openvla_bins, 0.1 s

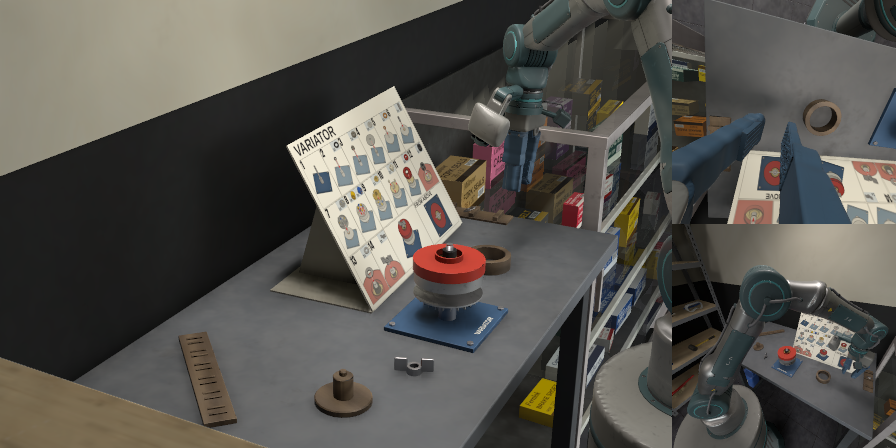R 322 -74 1740, -6 94 33, -58 24 -78, 25. Base. Camera 719, -1 -93 -38

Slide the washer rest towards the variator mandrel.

129 129 143 128 125 126 71 128 128 128
